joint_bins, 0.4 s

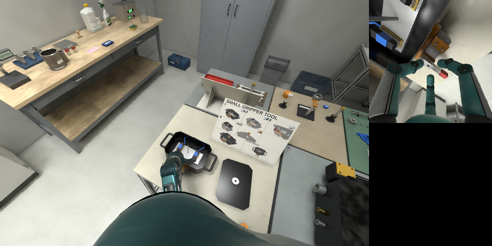R joints 1 -7 103 -23 -51 -134, 448 -27 97, 24 8 -97, -80 59 -15, 35, tips 0 -26 153, 22 13 153, -22 13 153. Torso joints 825. Base. Head -12 52. Camera 104 -16 913, 60 -13 -79, -21 -98 0

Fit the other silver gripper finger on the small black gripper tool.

148 119 141 139 115 162 72 128 125 127 131 130 128 125 129 128 128 128 128 128 128 128
